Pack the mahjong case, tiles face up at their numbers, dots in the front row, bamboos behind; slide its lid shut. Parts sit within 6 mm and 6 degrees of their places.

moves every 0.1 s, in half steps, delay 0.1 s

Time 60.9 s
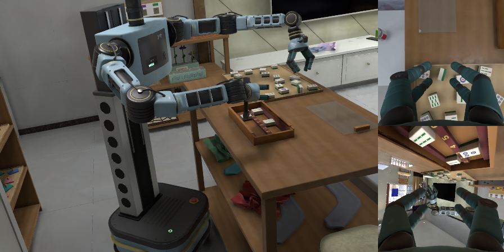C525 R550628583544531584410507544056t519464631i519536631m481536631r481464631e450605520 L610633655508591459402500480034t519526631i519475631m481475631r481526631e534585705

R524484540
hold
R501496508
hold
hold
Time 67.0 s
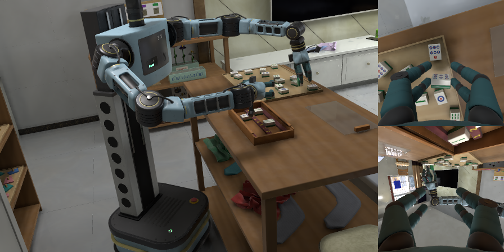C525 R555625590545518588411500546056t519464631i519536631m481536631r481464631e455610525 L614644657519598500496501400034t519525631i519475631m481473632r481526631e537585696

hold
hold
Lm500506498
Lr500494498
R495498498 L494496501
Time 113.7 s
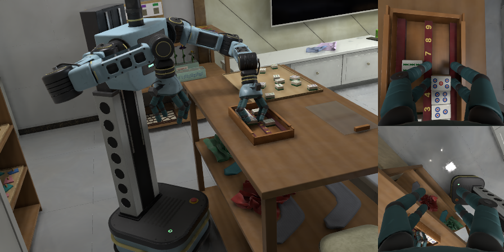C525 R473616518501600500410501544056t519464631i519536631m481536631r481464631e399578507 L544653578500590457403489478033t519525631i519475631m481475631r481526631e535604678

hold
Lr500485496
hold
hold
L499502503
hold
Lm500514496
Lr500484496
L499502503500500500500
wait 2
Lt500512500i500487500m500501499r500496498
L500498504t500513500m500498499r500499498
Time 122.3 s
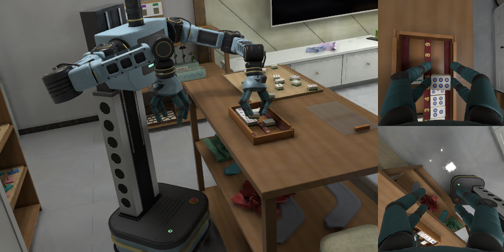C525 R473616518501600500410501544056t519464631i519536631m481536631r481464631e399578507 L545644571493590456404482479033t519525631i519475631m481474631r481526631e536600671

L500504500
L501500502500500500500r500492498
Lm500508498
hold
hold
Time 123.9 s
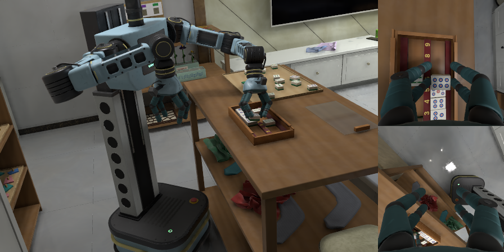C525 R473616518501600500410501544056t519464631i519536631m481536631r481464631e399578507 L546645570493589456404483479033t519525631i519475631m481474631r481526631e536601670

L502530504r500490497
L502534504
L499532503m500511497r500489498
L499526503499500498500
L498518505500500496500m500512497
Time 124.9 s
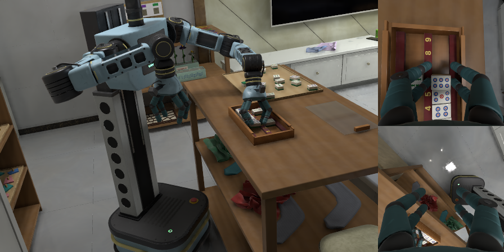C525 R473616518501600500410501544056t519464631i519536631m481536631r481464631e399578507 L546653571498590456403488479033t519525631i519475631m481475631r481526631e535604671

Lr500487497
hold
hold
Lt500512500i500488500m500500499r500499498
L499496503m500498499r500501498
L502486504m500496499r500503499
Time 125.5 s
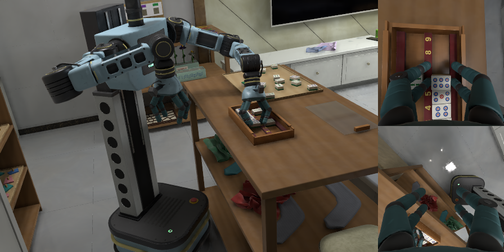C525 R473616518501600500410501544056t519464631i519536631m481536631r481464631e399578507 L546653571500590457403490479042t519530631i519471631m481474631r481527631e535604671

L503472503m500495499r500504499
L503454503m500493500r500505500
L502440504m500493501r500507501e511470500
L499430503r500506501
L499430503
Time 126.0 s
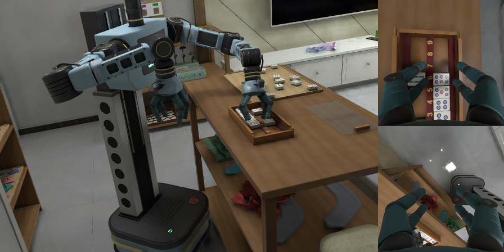C525 R473616518501600500410500544056t519464631i519536631m481536631r481464631e399578507 L546646572500590457403490479056t519536631i519464631m481466631r481533630e535601671

L499448503m500498500
hold
hold
hold
hold
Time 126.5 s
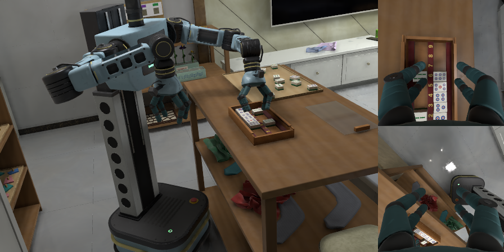C525 R473616518501600500410501544056t519464631i519536631m481536631r481464631e399578507 L546638572500590457403490479056t519536631i519464631m481464631r481536631e537597671

hold
B503497496
B511490486
B522479472
B532469459
B539461450
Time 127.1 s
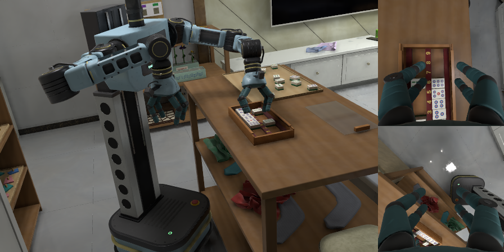C525 R470615513501600499412501548056t519464631i519536631m481536631r481464631e396578503 L546638563498590456402490483056t519536631i519464631m481464631r481536631e540597661

B541459446
B540460448
B534466455
B526475467
B514486481
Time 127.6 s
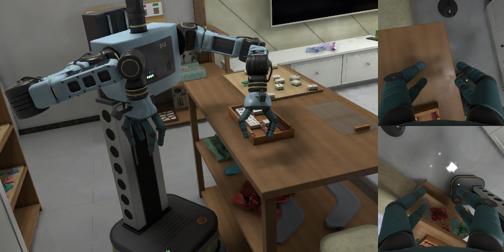C525 R455617478501600500422500563056t519464631i519536631m481536631r481464631e380578484 L538639514490590458401490501056t519536631i519464631m481464631r481536631e551597614

hold
hold
hold
hold
hold
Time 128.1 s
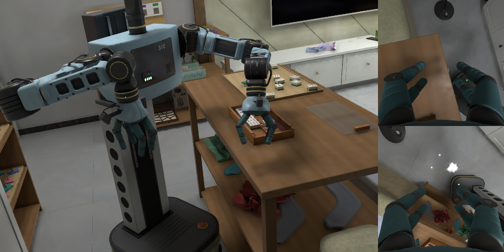C525 R451616474501600499424501565056t519464631i519536631m481536631r481464631e377578481 L536638507489590458401490504056t519536631i519464631m481464631r481536631e551597606

hold
hold
hold
hold
hold
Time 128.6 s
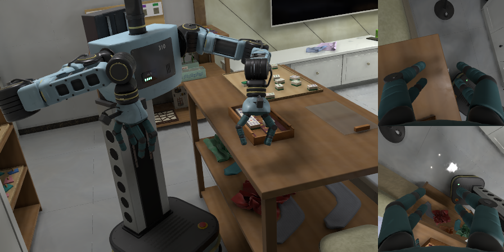C525 R451616473501600500424501565056t519464631i519536631m481536631r481464631e377578481 L536638507489590458401490504056t519536631i519464631m481464631r481536631e551597605

hold
L514498529t500498500i500503500m500503500r500497500
L530498559502500499500t500495499i500508499m500508499r500492499
L552498597506500499500t500499500i500502500m500502500r500498500
L569498627511500500500t500495499i500507499m500507499r500493499
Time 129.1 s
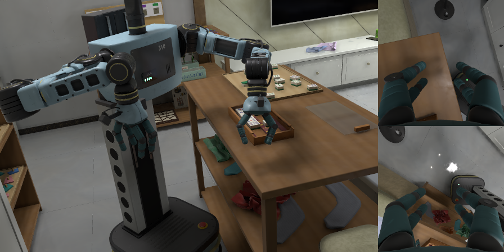C525 R451616473501600500424500565056t519464631i519536631m481536631r481464631e377578481 L537638509489590458401490504052t519535631i519466631m481466631r481534631e552597608

L581498648517500499500t500499501i500499501m500500501r500501501
L588496660522498499500e515476622
L591496668526498500500e507470619
L592496669528498499500i500499500m500499500r500501500e500466613
L592496669530500498500
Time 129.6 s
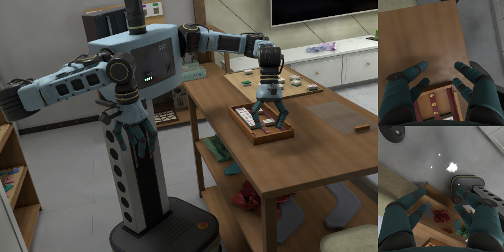C525 R452616473501600500424500565056t519464631i519536631m481536631r481464631e377578481 L552638536490594467400490503048t519532631i519468631m481468631r481532631e556595630

L592496669530500498500
L592494669532500499500
L592494669532498499500
L590494670534498498500
L592494669533498497500
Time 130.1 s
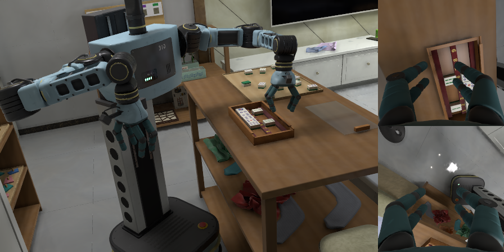C525 R452616473501600500424501565056t519464631i519536631m481536631r481464631e377578481 L570638568491598485400491500048t519532631i519468631m481468631r481532631e554589649

L589494668535498496500
L591494668535498496500
L591494668535498496500
L591496668533498497500
L591496668533498497500
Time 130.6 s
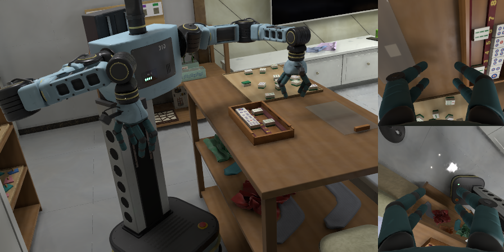C525 R452616473501600500424501565056t519464631i519536631m481536631r481464631e377578481 L588637599493600506400494498048t519532631i519468631m481468631r481532631e550586660

L591496668533498497500
L589496668533498495500
L589498668531498496500e500490504
L589502668529498496500
L589508667526498495500
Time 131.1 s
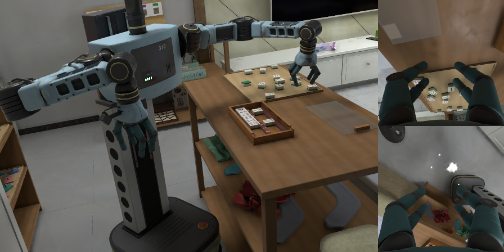C525 R452616473501600500424501565056t519464631i519536631m481536631r481464631e377578481 L606636631495597525400496495048t519532631i519468631m481468631r481532631e548584664

L584530656526500495500
L575550640524500494500
L556568605518500497500
L534572570
L516556537507502497500
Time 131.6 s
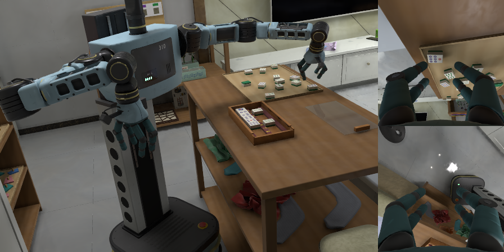C525 R452616473501600500424501565056t519464631i519536631m481536631r481464631e377578481 L622643659496592539400499494048t519532632i519468631m481468631r481532631e550586659

hold
L501512508
hold
hold
hold
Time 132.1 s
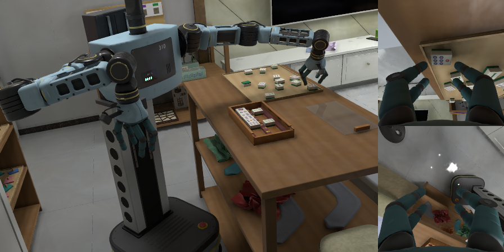C525 R452616473501600500424501565056t519464631i519536631m481536631r481464631e377578481 L624650664498591542400500494048t519532631i519468631m481468631r481532631e551588657

hold
hold
L497498499
L497498497
hold
hold
L496498500
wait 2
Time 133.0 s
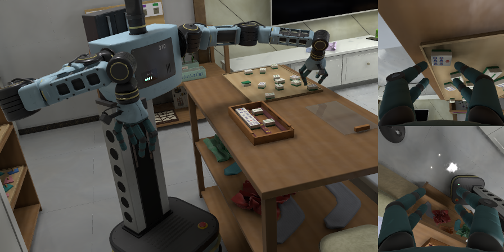C525 R452616473501600500424501565056t519464631i519536631m481536631r481464631e377578481 L624650664498591542400500494048t519532631i519468631m481468631r481532631e551588657

hold
L496508502
L496518502
L496524502
L498522501
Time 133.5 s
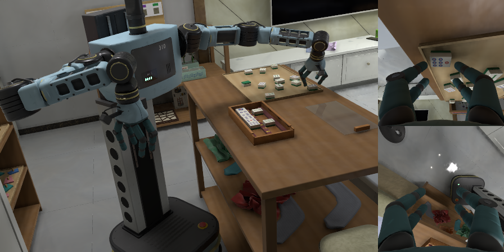C525 R452616473501600500424501565056t519464631i519536631m481536631r481464631e377578481 L624651664498591542400500494048t519532631i519468631m481468631r481532631e551589657

L498514501
hold
hold
hold
L497500499t500494500i500505500m500505500r500495500
hold
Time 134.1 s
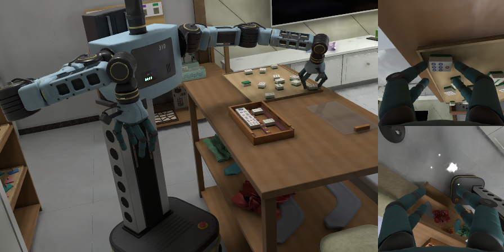C525 R452616473501600500424501565056t519464631i519536631m481536631r481464631e377578481 L624654664498591542400500494048t519532632i519468631m481468631r481532631e551590656

L497500499i500505500m500505500r500495500
Lt500496500i500505500m500504500r500495500
Lt500495499i500506499m500506499r500494499
L497492499t500492498i500510498m500510498r500490498
L494468496502502499500t500491497i500513496m500512496r500488496
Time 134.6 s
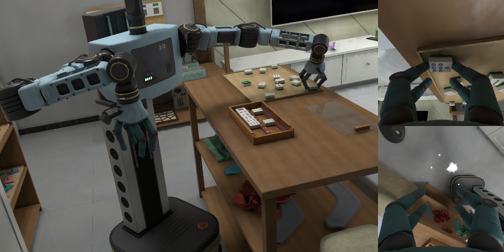C525 R452616473501600500424501565056t519464631i519536631m481536631r481464631e377578481 L624654664498591542400500494037t519526631i519473631m481475631r481525631e551590656

L488440488502510499500t500493498i500511497m500507498r500493498
L472414464501532497500t500494499i500510498m500502500r500498500
L452402438499556498500t500495499i500507499m500497501r500503501
L429414411498578496500t500496499i500506499m500496501r500504501
L414436391498594496500t500497499i500505499m500495501r500505501
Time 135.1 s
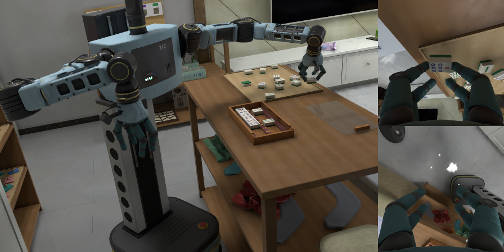C525 R452616473500600500424500565056t519464631i519536631m481536631r481464631e377578481 L620642658506590542401501512036t519525631i519473631m481482629r481518629e548586664

L405462380498604494500t500498500i500505499
L403482374497610497500i500504499m500497501r500504501
L403492374495614498500t500497500i500505499m500499501r500501501
L403498374495616498500t500496499i500506499
L405500375493620499500r500499500e459486537
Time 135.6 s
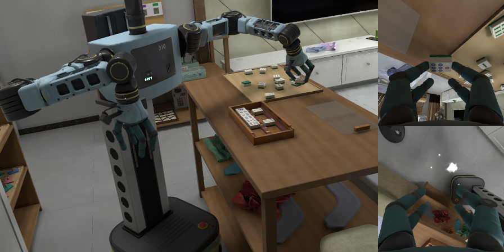C525 R452616473500600500424500565056t519464631i519536631m481536631r481464631e377578481 L604636635534590526431505572036t519525631i519473631m481478630r481522630e537579678

L405500375493620499500i500505499r500501500
L405500375492622501500t500497500i500504500m500499500
L405500375492622501500t500498500
L405500373492622501500m500498500r500501500
L402500372491622504500i500504499r500501500
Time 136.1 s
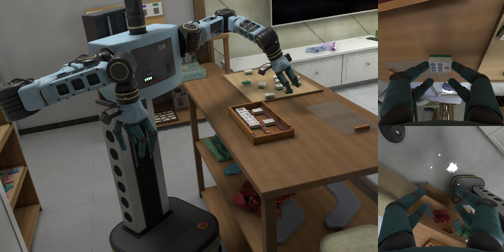C525 R452616473500600500424500565056t519464631i519536631m481536631r481464631e377578480 L586636610542590491503509600037t519525631i519472632m481477631r481523631e530577684

L399500371491620504500
L397500370492618506500i500503499r500501500
L393500367493616505500
L390504364493612505500
L388514365493604505500
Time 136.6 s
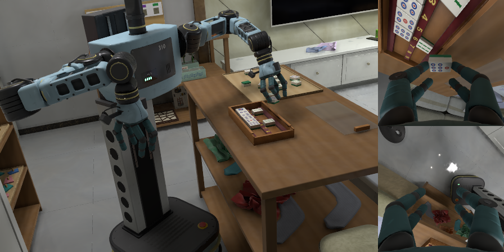C525 R452616473501600500424501565056t519464631i519536631m481536631r481464631e377578480 L567636585520590462571513569037t519525631i519472631m481476631r481524631e534578680

L393526372494594507500i500504499
L410540397496572506500m500501500r500499500e562540417
L435550425497548503500i500505499e545530433
L460540458498526501500
L479526481498512501500
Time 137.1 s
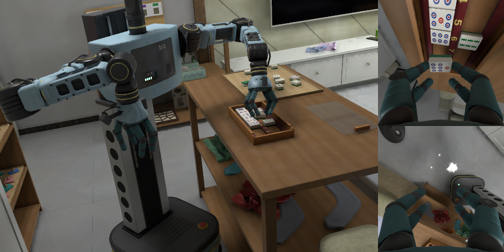C525 R452616473501600500424500565056t519464631i519536631m481536631r481464631e377578481 L549642564496590456595517525037t519525631i519472631m481477631r481524631e547585666

Li500504499
Lm500499500r500501500
hold
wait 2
Lm500501500
Lt500497499i500505499r500499500
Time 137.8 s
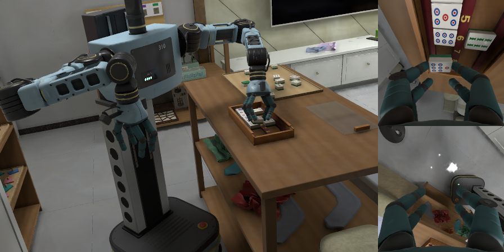C525 R452616473501600500424500565056t519464631i519536631m481536631r481464631e377578481 L548645563494589456596517522037t519525631i519472631m481476631r481524631e548586663

L501500502m500502500r500498500
hold
Lr500499500
hold
Li500504500m500499500r500501500
Lt500498500
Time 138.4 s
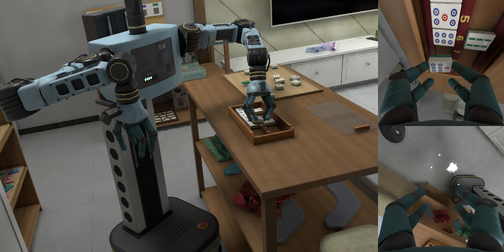C525 R452616473501600500424501565056t519464631i519536631m481536631r481464631e377578481 L548645563494589456596517522036t519525631i519472631m481478631r481523631e548587663

hold
L499500503i500504499m500499500r500501500
L498510505i500503499m500499500
L497520508500502500500r500501500
L496530506m500499500
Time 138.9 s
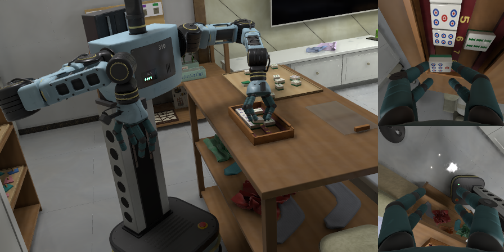C525 R452616473501600500424501565056t519464631i519536631m481536631r481464631e377578481 L548645563494589455596517522037t519525632i519472631m481477631r481524631e548587663

L498536505
L497532503i500504499
L499526503t500497499i500505499m500501500r500499500
L500518504501500497500i500506499m500502500r500498500
L501512506501500493500
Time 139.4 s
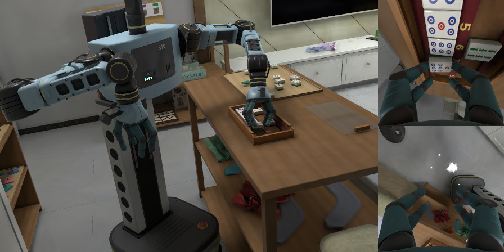C525 R452616473501600500424501565056t519464631i519536631m481536631r481464631e377578481 L548651564493589456596517521036t519525631i519472631m481476631r481524631e548588663

L499506507502500488500
L496504506503500486500
Li500504500
Lm500499500r500501500
Lt500498500
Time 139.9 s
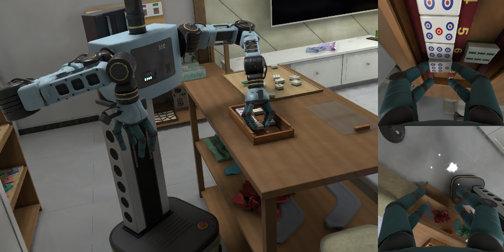C525 R452616473501600500424501565056t519464631i519536631m481536631r481464631e377578481 L547653564500590457597511521036t518525631i519472631m481478631r481522631e548588663

Li500504499r500502500
Lm500499500
Lm500499500
Lt500499500i500503500
Li500501500
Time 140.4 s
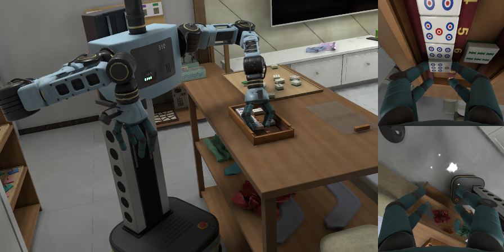C525 R452616473501600500424501565056t519464631i519536631m481536631r481464631e377578481 L547653565500590457597510521037t518525631i519472631m481476631r481524631e548588663

L499496503t500501500i500499500
L501488502t500504500i500497500m500497500r500503500
L502474506t500506500i500495500m500495500r500505500
L504454515t500506500i500495500m500493500r500507500
L506440534501498502500i500499499m500494500
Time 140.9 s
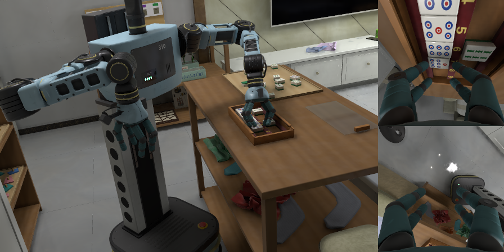C525 R452616473501600500424500565056t519464631i519536631m481536631r481464631e377578481 L548651565500590457597510521044t518529631i519468632m481473631r481527631e548588664

L512438573505492507500
L515442611511486515500
L521458646518480521500
L522470664522476525500
L524482674527474528500e403460583
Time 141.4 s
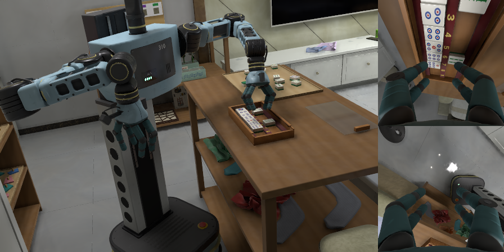C525 R452616473501600500424500565056t519464631i519536631m481536631r481464631e377578481 L551641582497592462594515529047t518532631i519468631m481469631r481531631e539581676

L523488677530470529500
L523490677532468530500
L523492677535466531500
L523492677537464530500
L525492676540464527500
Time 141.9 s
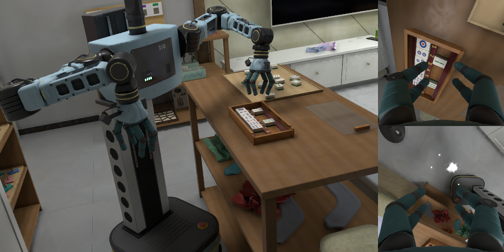C525 R452616473501600500424501565056t519464631i519536631m481536631r481464631e377578480 L556638615485597478583524551047t518532631i519468631m481469631r481531631e522573689

L525492676541464526500
L525492676543464523500e472484510
L525494676544464521500
L525494676543466519500
L526500678544468516500
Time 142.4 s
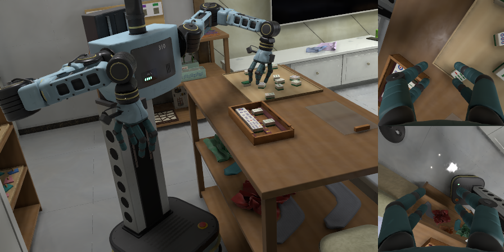C525 R452616473501600500424500565056t519464631i519536631m481536631r481464631e377578480 L561637649473596498564519574047t518532631i519468631m481469631r481531631e514569692

L526510674540470513500
L524532664537474510500
L521552646534476507500
L514568609527484506500
L509572572519490503500
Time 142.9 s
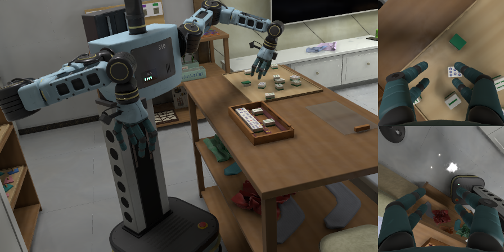C525 R452616473501600500424501565056t519464631i519536631m481536631r481464631e377578480 L566642679464592514548506588047t518532631i519468631m481469631r481531631e515567691

L504556540
L502534519506498499500
hold
hold
hold
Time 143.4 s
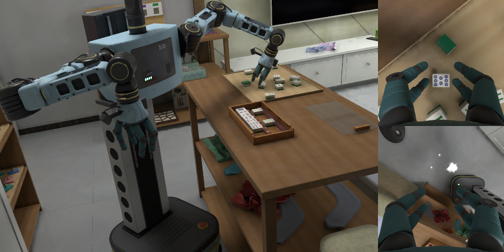C525 R452616473501600500424501565056t519464631i519536631m481536631r481464631e377578480 L567650686462591518545501589047t518532631i519468631m481469631r481531631e519569689

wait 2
L497508499502498499500m500499500r500501500
L496516500
L496520500
L497518499500498500500
L498512501
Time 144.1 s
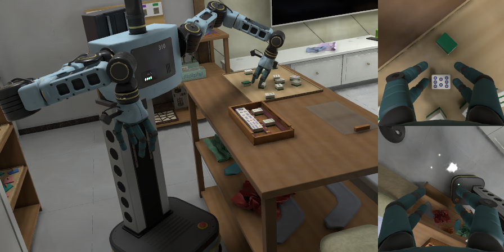C525 R452616473501600500424500565056t519464631i519536631m481536631r481464631e377578480 L567653686462591519544500590047t518532631i519468631m481468631r481532631e520569689

hold
L498502501
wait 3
L497500499t500495500i500505501m500505501r500495501
hold
Lt500495499m500505500
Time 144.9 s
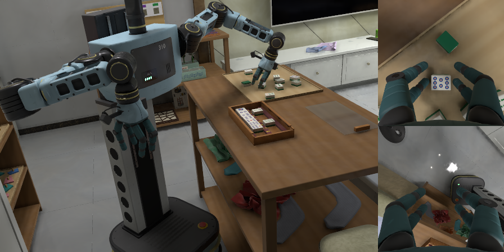C525 R452616473501600500424500565056t519464631i519536631m481536631r481464631e377578480 L567654686462591519544500590046t518531631i519469631m481468631r481531631e521570689

L498500501t500499500i500501500m500502500r500499500
Lt500495499i500507498m500507498r500493498
L498494501t500492498i500512497m500512497r500488497
L496470495499498498500t500491497i500514496m500514496r500486496
L494444485499494498500t500494499
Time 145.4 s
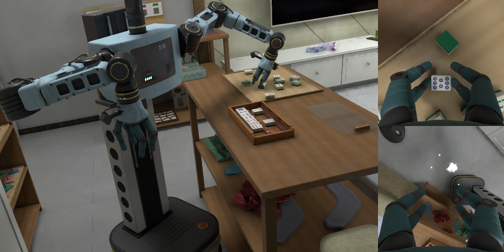C525 R452616473501600500424500565056t519464631i519536631m481536631r481464631e377578480 L567654686462591519544500590030t518524630i519477630m481474631r481526631e521570689

L488418457502480499500t500505502i500493502m500501500r500499500e476492510
L484406422502462499500i500490503e482494508
L478414383504444498500r500498501
L473434355504432500500m500503500
L469458337504424500500
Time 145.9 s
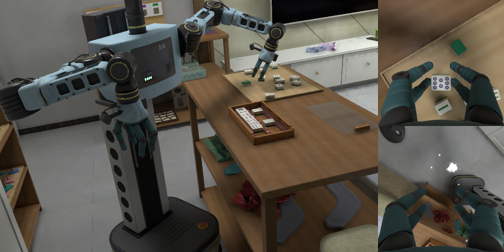C525 R452616473500600500424501565056t519464631i519536631m481536631r481464631e377578480 L565641676461591513529498596031t518525631i519477631m481473631r481527631e517568690

L468478329505416502500r500496499
L469490326505412502500m500504500
L471496325503408503500r500495499
L471498325504406505500m500505500
L474498326504402505500r500495499
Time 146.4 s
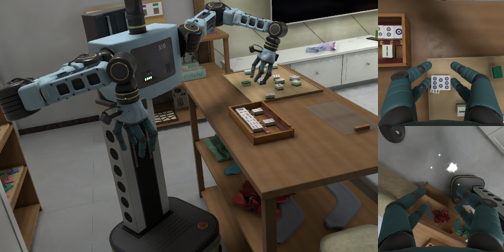C525 R452616473500600500424500565056t519464631i519536631m481536631r481464631e377578480 L560636644459591496477494597033t518525631i519475631m481473632r481526632e521569689

L474498328502402506500
L475498330502402506500m500506499
L475498330501402506500m500506498
L478498331501404506500r500494498
L478498331499404507500m500506498
